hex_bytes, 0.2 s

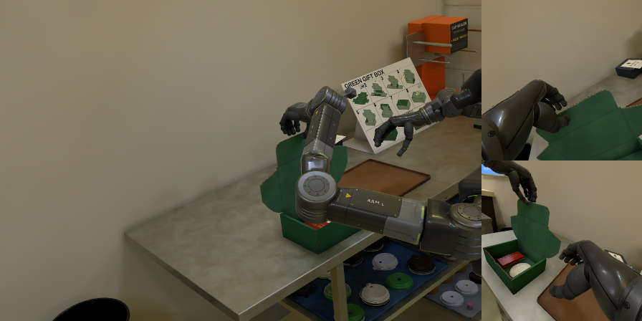R 361 723 1684, -52 81 -26, -79 -34 52, 60, tips 15 10 125, 21 84 126, 4 84 125, -13 85 121, -27 87 109. L 89 607 1615, -16 90 40, 54 42 -73, 17, tips 15 -31 124, 21 -63 125, 4 -63 125, -12 -63 122, -27 -65 109. Base. Camera 914, -6 38 92, 99 14 0

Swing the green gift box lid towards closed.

8008008008008008006058008008008008008008008008008008008008008008007EB83E873800800800DF380080980180083F8018008578018008518007FF83F801800800800
